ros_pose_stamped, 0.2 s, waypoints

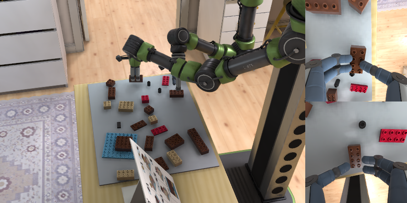R 378 -140 52, 0 1 -100, -17 -99 -1, 23, tips 0 -20 129, 12 20 131, -12 20 131. L 548 -248 50, 0 0 -100, -19 -98 0, 15, tips 0 16 129, 12 -16 130, -12 -16 131. Base. Camera 733 1134 1200, -14 -72 -68, -98 19 0
right_pose: {position: {x: 0.3781, y: -0.1397, z: 0.0516}, orientation: {x: -0.997, y: 0.083, z: -0.002, w: 0.003}}
right_gripper: {position: 0.0231}
right_thumb: {thumb_x: 0.0000, thumb_y: -0.0204, thumb_z: 0.1294}
right_index: {index_x: 0.0115, index_y: 0.0196, index_z: 0.1306}
right_middle: {middle_x: -0.0115, middle_y: 0.0201, middle_z: 0.1306}
left_pose: {position: {x: 0.5481, y: -0.2477, z: 0.0501}, orientation: {x: 0.995, y: -0.097, z: 0.000, w: 0.001}}
left_gripper: {position: 0.0145}
left_thumb: {thumb_x: 0.0000, thumb_y: 0.0158, thumb_z: 0.1292}
left_index: {index_x: 0.0115, index_y: -0.0158, index_z: 0.1305}
left_middle: {middle_x: -0.0115, middle_y: -0.0157, middle_z: 0.1305}
base: {forward: 0.0000, left: 0.0000, turn_left: 0.000}

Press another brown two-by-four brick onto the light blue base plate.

right_pose: {position: {x: 0.3782, y: -0.1393, z: 0.0516}, orientation: {x: -0.997, y: 0.083, z: -0.002, w: 0.003}}
right_gripper: {position: 0.0233}
right_thumb: {thumb_x: 0.0000, thumb_y: -0.0200, thumb_z: 0.1293}
right_index: {index_x: 0.0115, index_y: 0.0197, index_z: 0.1305}
right_middle: {middle_x: -0.0115, middle_y: 0.0193, middle_z: 0.1309}
left_pose: {position: {x: 0.5696, y: -0.1888, z: 0.0662}, orientation: {x: 0.995, y: -0.101, z: -0.001, w: 0.001}}
left_gripper: {position: 0.0000}
left_thumb: {thumb_x: 0.0000, thumb_y: 0.0039, thumb_z: 0.1222}
left_index: {index_x: 0.0115, index_y: -0.0073, index_z: 0.1261}
left_middle: {middle_x: -0.0115, middle_y: -0.0072, middle_z: 0.1262}
base: {forward: -0.0001, left: 0.0000, turn_left: 0.000}
